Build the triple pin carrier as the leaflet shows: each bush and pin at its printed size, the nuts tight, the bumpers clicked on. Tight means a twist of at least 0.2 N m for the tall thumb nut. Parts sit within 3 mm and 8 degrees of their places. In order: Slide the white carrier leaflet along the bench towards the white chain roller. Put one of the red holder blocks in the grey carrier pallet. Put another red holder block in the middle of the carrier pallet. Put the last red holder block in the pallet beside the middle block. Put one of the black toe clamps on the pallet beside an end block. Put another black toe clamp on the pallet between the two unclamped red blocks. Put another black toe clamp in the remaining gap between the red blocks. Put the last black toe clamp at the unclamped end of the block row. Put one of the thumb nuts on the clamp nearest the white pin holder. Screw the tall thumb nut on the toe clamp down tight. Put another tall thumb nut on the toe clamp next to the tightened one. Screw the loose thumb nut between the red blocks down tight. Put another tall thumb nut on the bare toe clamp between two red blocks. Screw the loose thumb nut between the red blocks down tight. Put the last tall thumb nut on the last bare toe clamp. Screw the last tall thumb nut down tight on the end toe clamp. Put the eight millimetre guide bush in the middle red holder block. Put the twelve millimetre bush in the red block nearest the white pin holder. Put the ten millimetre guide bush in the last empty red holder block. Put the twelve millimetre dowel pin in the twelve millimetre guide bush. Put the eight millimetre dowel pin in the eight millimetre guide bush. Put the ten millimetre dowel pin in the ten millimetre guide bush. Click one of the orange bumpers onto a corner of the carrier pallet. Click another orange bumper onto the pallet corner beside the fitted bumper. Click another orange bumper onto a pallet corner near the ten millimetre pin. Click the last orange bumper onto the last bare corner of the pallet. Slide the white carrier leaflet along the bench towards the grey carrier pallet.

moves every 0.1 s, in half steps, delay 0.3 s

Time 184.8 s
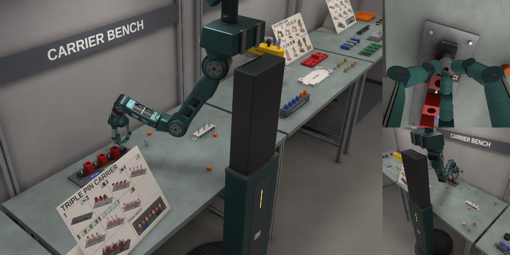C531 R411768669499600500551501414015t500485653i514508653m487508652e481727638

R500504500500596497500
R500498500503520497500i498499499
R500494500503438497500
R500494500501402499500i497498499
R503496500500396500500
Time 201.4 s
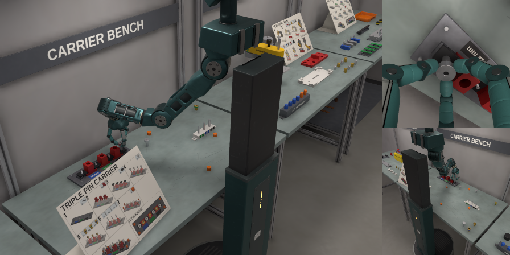C531 R411771669500600501454501411024t500479651i518510652m483510651e467717639

R500482500t500498500i502501500m498501500
R504470504
R514474520500502500500t500498500i503502501m497502501
R525486540500506500500t500498501i503502501m496502501
R542494568500510500500t500497501i503502501m496502501
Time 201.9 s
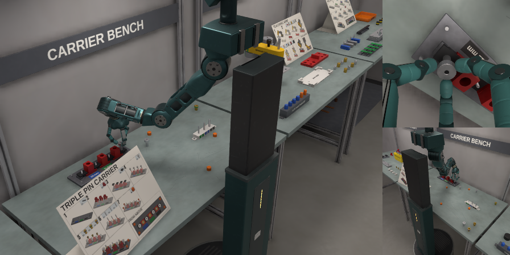C531 R411769669500600501454501411028t500476651i520511651m482511650e467717639

R557498590499512499500m497502501
R566500601499514499500
R567500605500516500500i501501501
R568500607501516501500
R567500605501516499500
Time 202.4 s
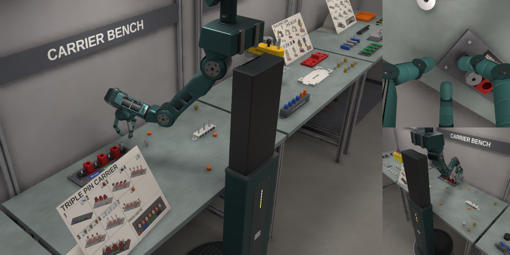C531 R420765683500600500448500415037t500473652i523513652m477513652e471719646

R567500605501514499500
R566498604501512499500
R563500601501512501500
R559506594501512501500
R546520572501508499500
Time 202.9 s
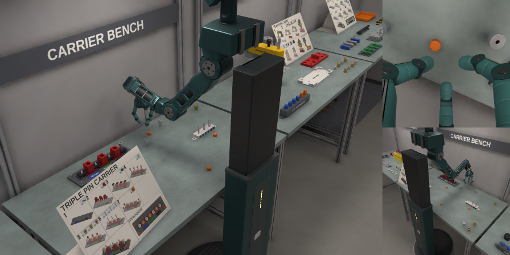C531 R438765713500600500436500423039t500472652i525514653m476514652e479719660

R529534547501506499500
R514530523
R504518507
hold
hold
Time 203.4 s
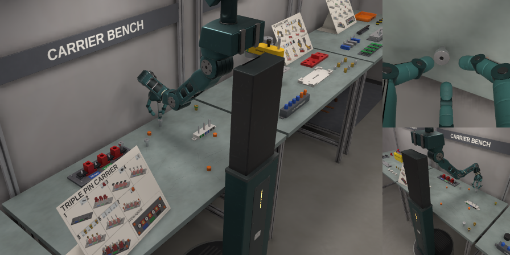C531 R452769735500600499429500429039t500472652i524514653m476514652e483714673

hold
R500510500
R501522501t500502501i497498500m501499501
R501528501t500504501i495497500m503498501
R501526501t500505500i495497500m504498500
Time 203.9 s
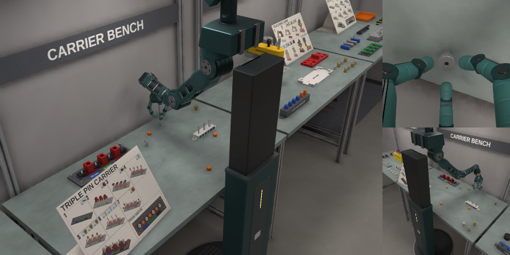C531 R453772736500600500429500430039t500472652i524514653m476514652e483714673

R500516500t500506500i495497500m505497500
R500506500t500506500i495497500m505497500
Rt500505500i495497500m505497500
Rt500506500i499499500m502499500
Rt500505497i493496496m507496496
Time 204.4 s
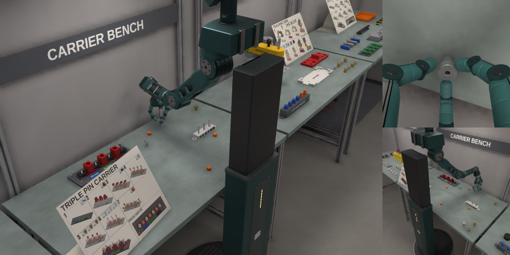C531 R453778736500600500429500430029t500478653i519511653m480512653e483714673

Rt500509495i486492492m513493493
R500498500t500513493i481489489m518490490
R499480496500498500500i483490490
R493456487500494500500t500512494
R479430470500482500500t500510495i485492492m514492492
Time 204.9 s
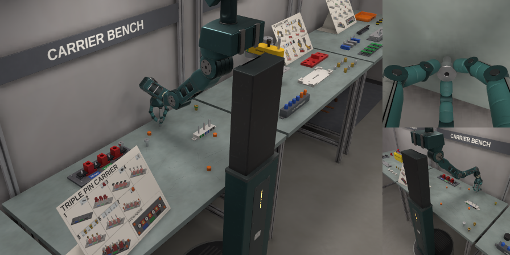C531 R453778736500600500429500430022t500482652i517510652m483510652e483714673

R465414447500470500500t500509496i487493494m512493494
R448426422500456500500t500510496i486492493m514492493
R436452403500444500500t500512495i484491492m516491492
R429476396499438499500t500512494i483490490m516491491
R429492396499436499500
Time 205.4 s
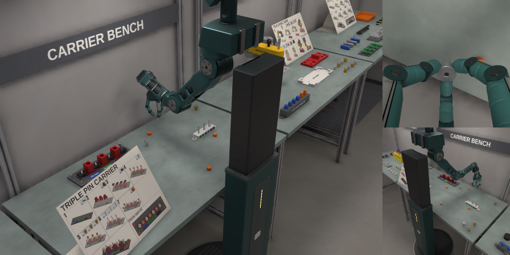C531 R449764730500600501439500421021t500482652i516510652m483510652e483717668

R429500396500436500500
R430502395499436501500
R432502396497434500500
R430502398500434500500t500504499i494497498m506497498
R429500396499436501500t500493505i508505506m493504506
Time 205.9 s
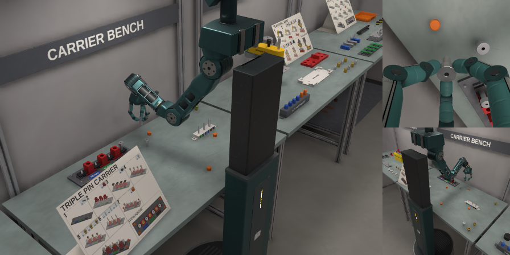C531 R430757702500600501492501400020t500482652i516509652m483510652e481724652

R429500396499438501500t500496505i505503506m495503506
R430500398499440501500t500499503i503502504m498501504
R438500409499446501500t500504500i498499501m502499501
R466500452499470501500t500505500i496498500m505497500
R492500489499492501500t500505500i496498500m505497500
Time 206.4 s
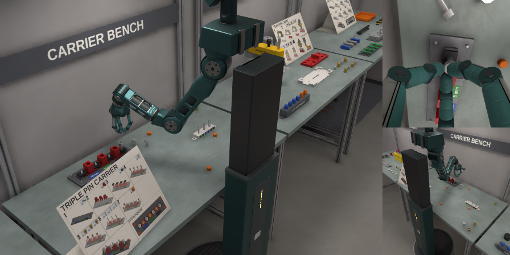C531 R409757670500600501557501418010t500487652i511506652m488507652e477725638

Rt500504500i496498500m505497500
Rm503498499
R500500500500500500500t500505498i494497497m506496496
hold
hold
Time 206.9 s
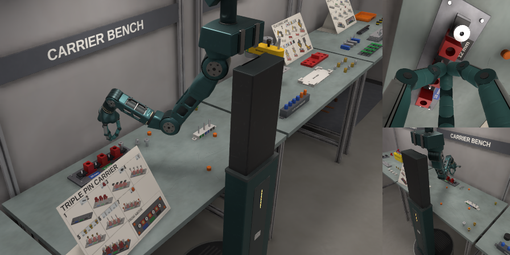C531 R402757661500600501572501430000t500492653i508504653m493504654e475724636

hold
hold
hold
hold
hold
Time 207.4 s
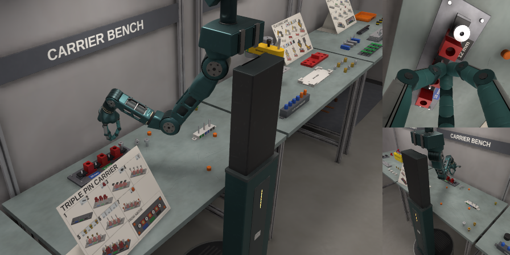C531 R402757660500600501572501430000t500493653i507504653m493504653e475724636

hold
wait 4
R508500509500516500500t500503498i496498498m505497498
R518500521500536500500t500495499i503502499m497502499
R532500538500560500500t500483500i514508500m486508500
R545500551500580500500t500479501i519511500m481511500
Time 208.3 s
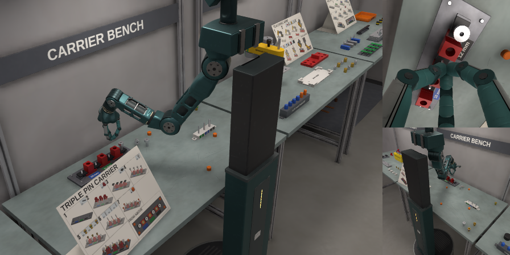C531 R403757661500600501568501427000t500492653i507504653m493504653e475724636

R550500560500594500500t500483500
R553504563500602500500
R553520565500604500500m496502500
R553540563499602499500
R548562557500592497500
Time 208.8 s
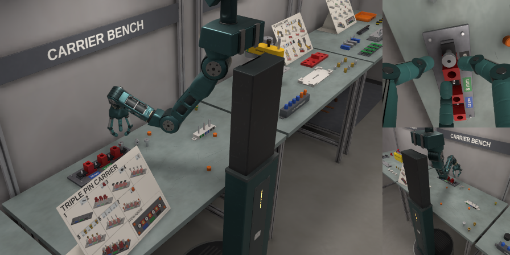C531 R415758675499600500498500400042t500470653i525515653m475514653e475723640

R541578547500576497500
R527570530500550500500
R513548516500526500500
R506524506501510499500
R500508500
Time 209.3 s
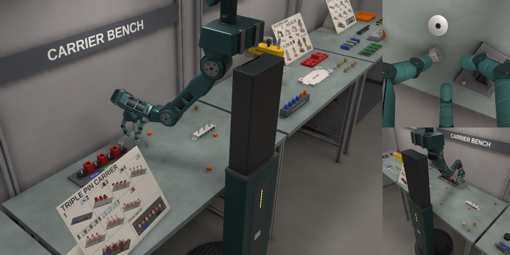C531 R426773688500600500431500427045t500469652i526515653m474515653e474721648

hold
hold
hold
R501510501499500501500
R504520501
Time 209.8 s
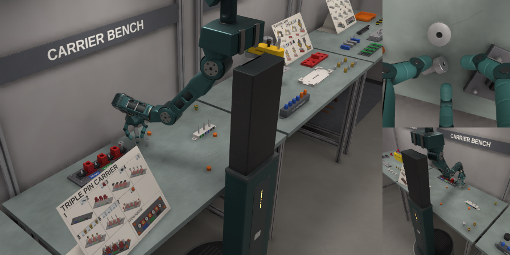C531 R427778689500600500426500433045t500469652i526515653m473515653e474720650

R504526501
R501528501
R499522501
R500514500
R500508500
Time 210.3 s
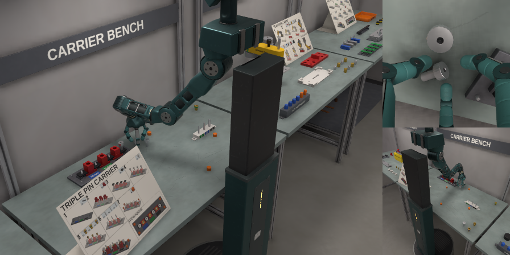C531 R428782690500600500426500433045t500469652i526515653m473515653e474720650

R501504499500498500500
hold
Rt500503500i497498500m503498500
Rt500508500i492496500m505497500
Rt500510500i495497500
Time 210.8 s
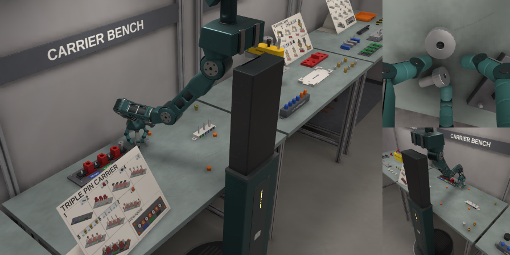C531 R428785690500600500427500432044t500469652i526515653m474515653e474720650

Rt500505500i495497500m505497500
R500500500t500504500i496498500m505497500
Rt500502499i496498498m504498498
R500500500t500506497i493496496m507496496
Rt500508496i491495495m510494494
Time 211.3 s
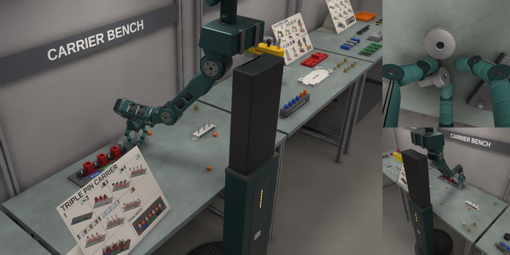C531 R427785690500600500427500432030t500478653i520512653m478513653e474720650

hold
Rt500508497i495497498m510494496
hold
hold
R500478500
